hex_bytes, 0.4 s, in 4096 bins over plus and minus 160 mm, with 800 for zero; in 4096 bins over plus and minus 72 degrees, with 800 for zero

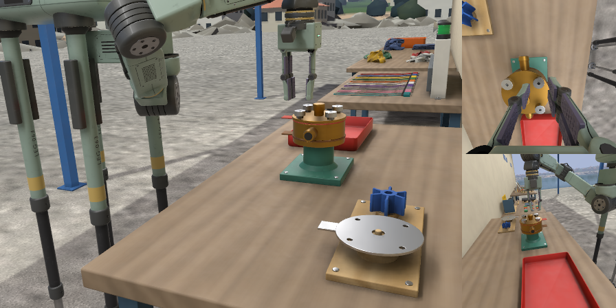R 147 150 971, -1 100 0, -89 0 46, 33. Base. Camera 350, -1 29 96, 100 5 0

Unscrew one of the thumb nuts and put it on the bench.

8097F78178037FC818B90800800800
